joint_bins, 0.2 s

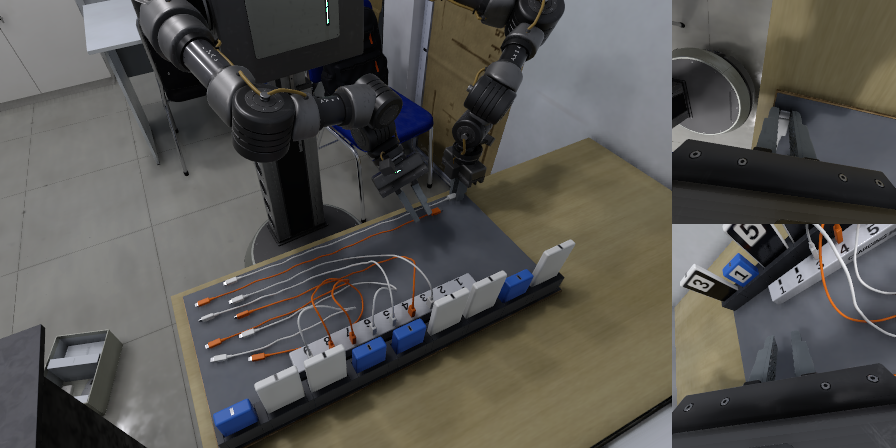R joints 78 -4 -101 95 -73 -57 23, 543 76 883, 68 19 -71, -16 -91 -39, 20. L joints 76 39 -106 104 -68 -16 60, 453 272 771, 0 0 -100, 100 -6 0, 15. Torso joints 745. Base. Camera 1014 -352 1529, -61 29 -74, 47 88 -5

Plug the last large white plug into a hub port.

126 116 129 137 116 124 168 46 128 128 128 128 128 128 128 0 128 128 128 128
